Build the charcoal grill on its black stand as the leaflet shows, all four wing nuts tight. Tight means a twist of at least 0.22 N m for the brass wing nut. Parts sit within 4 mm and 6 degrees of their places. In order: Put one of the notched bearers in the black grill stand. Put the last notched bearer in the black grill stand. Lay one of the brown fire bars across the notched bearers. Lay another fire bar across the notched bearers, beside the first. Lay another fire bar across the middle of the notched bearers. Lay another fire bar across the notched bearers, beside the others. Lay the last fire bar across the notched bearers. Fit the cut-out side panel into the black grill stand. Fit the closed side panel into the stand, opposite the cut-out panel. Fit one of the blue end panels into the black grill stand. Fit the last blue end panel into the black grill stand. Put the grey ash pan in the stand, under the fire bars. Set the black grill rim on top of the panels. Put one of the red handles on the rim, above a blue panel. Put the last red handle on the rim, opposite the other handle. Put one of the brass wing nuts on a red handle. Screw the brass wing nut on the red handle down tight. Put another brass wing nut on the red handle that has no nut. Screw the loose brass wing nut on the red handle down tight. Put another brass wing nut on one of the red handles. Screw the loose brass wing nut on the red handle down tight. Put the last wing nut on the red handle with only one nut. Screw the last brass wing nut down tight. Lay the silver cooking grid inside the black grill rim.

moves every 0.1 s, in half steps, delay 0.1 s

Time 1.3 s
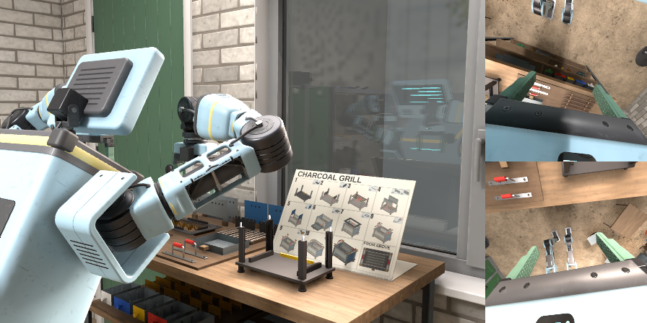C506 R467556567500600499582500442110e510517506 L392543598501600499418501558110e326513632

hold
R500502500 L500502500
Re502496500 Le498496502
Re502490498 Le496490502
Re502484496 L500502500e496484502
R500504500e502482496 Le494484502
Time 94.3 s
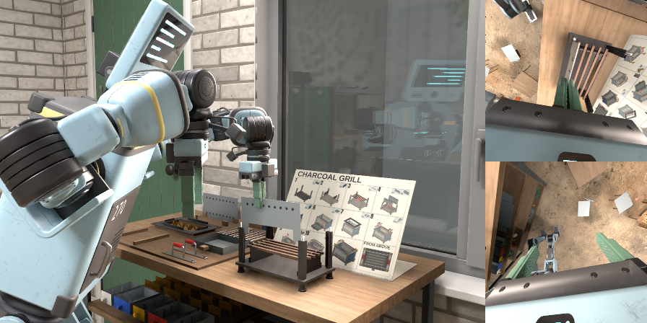C506 R474546467500600500497500400110e427516412 L510567581503600496567501574001e482513656

hold
L502520498504500504500
L504542496506500506500
L504562496
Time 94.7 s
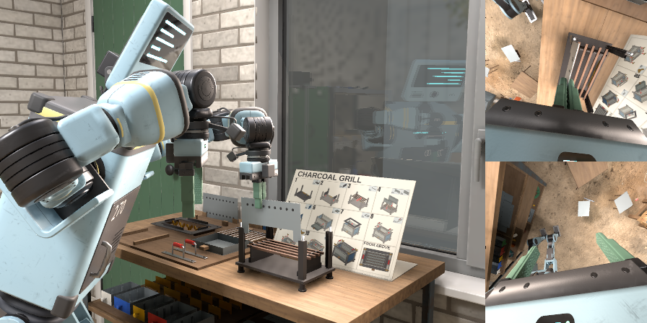C506 R474546467500600499497499400110e427516412 L510569581502600497567501574001e482513655

L502568498502500502500
L500570500e506526498
L500564500
L500548500
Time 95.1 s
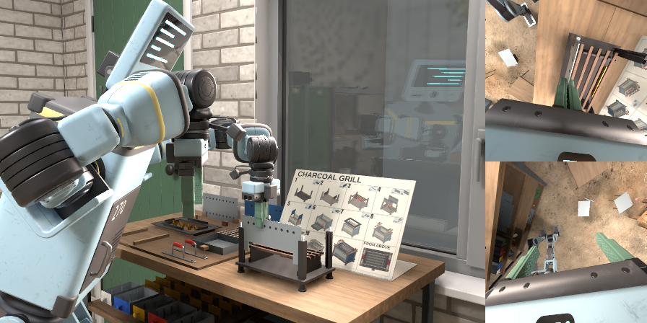C506 R474546467500600499497499400110e427516412 L510583580499600499567501574001e485520653

L498532500
L500514500
hold
hold
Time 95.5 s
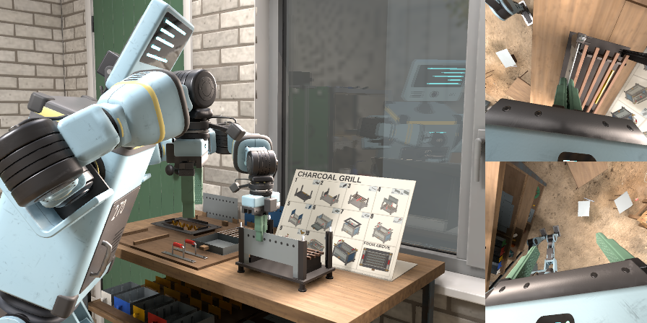C506 R474546467500600499497499400110e426516412 L510591580500600499567501574002e485523653

L500502500
L500502500500500500526
hold
hold
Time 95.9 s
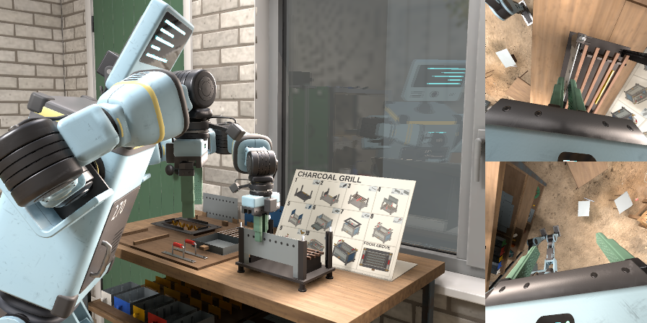C506 R474546467500600500497500400110e426516412 L510591580500600499567501574017e485523653

hold
L500496500
L500474500
L500448504
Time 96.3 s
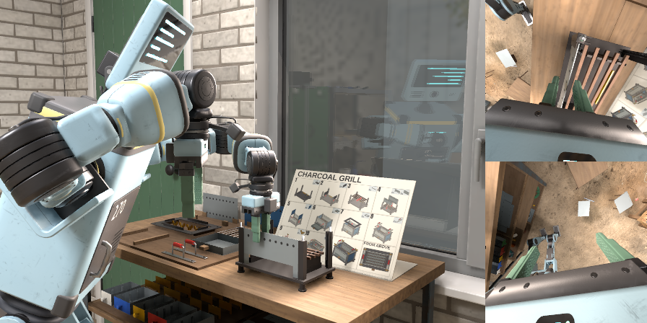C506 R474546467500600500497500400110e426516412 L510590580500600499567501574027e485524653

L495434520
L488436541
L480460571e459480564
L477486595e446492579
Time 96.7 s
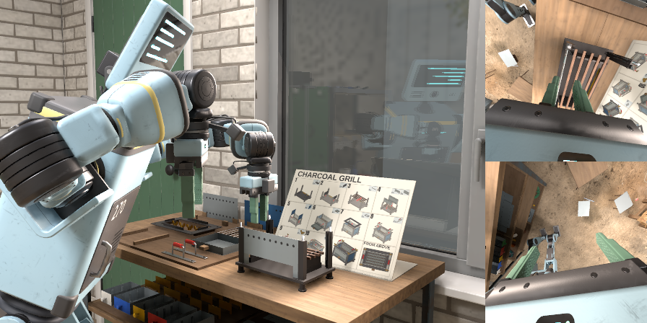C506 R474546467500600500497500400110e426516412 L509577586500600499567501574027e482518658

L475500603
L473502603
L473500603
L475502603
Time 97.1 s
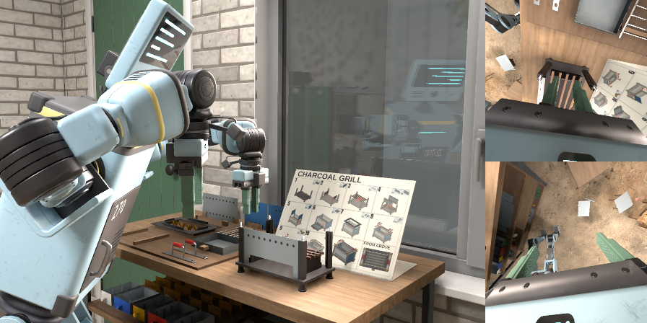C506 R474546467500600500497500400110e426516412 L503577609500600499567501574027e469519675

L475504603
L475504603
L473504603
L473504603500502502500
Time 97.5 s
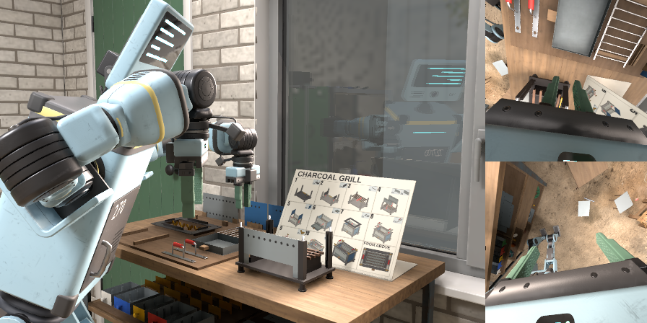C506 R474546467500600500497500400110e426516412 L498577631500600499567500574027e451524690

L475506603
L477506603500500500500
L475504603
L475504603
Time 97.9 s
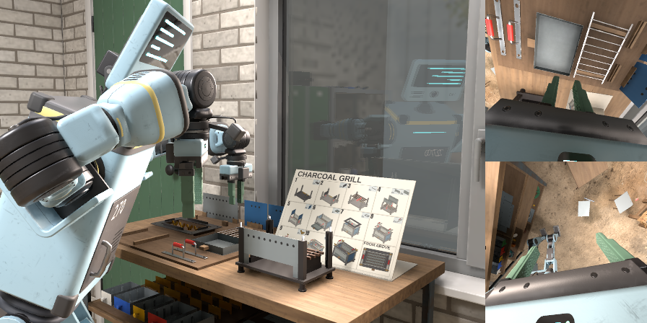C506 R474546467500600500497500400110e426516412 L492578654500600499568501573027e431529698

L475506603
L475506603
L477504603e444520503
Re504506498 L477504603e450522502
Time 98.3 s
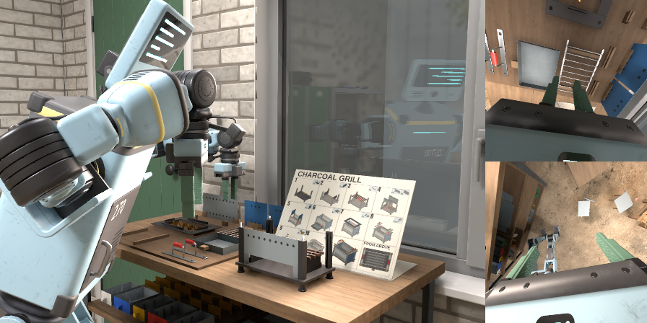C506 R474546467500600500497500400110e426516412 L487579677500600499568501574027e415533701

L475504603e458518500
L477504603e464510498
L475510605e472510499
Re496494500 L477504603e478508499
